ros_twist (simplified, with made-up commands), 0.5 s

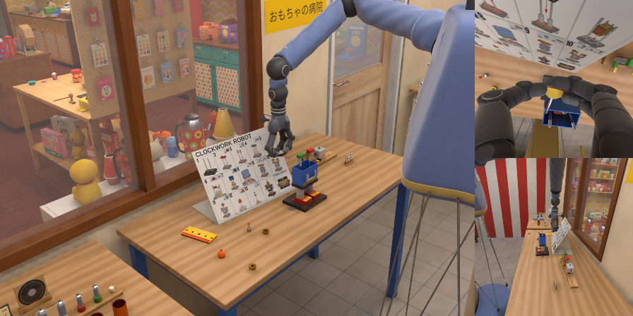R 695 -236 198, 0 0 -100, -22 -98 0, 15, tips 0 -23 159, 15 5 158, -15 25 161. Base. Camera 21 1373 1000, 43 -80 -42, -89 -46 -5

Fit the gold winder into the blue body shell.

twist: {linear: {x: -0.037, y: -0.051, z: -0.136}, angular: {x: 0.01, y: 0.00, z: 0.27}}
gripper: {position: 0.001}
thumb: {thumb_x: 0.000, thumb_y: 0.000, thumb_z: 0.000}
index: {index_x: 0.000, index_y: 0.000, index_z: 0.000}
middle: {middle_x: 0.000, middle_y: 0.000, middle_z: 0.000}
cmd_vel: {linear: {x: 0.000, y: 0.000}, angular: {z: 0.000}}
